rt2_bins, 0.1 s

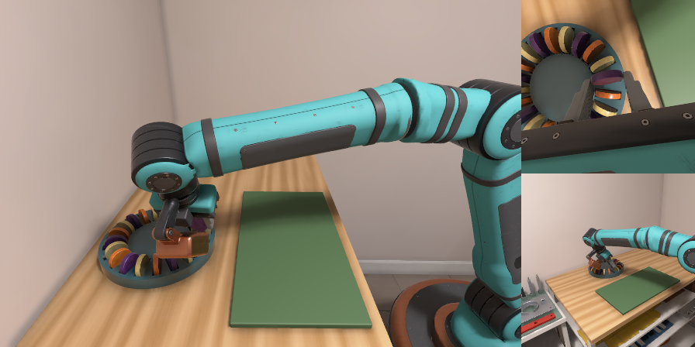R 859 8 88, -8 -49 -87, -99 16 0, 42. Base. Camera 757 516 455, -5 -89 -45, -100 5 1

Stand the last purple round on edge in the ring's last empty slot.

0 128 128 128 128 128 128 165 128 128 128
